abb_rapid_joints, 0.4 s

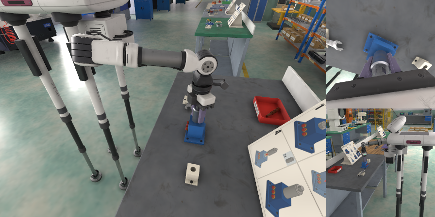R joints 86 112 -94 105 -70 81 162, 650 -261 96, 0 0 -100, 58 -82 0, 39. Torso joints 600. Base. Camera 636 -769 520, -19 77 -61, 97 22 -3
MoveAbsJ [86.2,111.8,-93.5,105.2,-69.8,81.2,161.6], vmax, fine, tool0;
g_MoveTo 38.7;
Set_torso [600.0];
Set_base [0.0,0.0,0.0];

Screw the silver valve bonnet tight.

MoveAbsJ [86.2,111.8,-93.5,105.1,-69.8,81.2,161.5], vmax, fine, tool0;
g_MoveTo 53.7;
Set_base [0.0,-0.1,0.0];
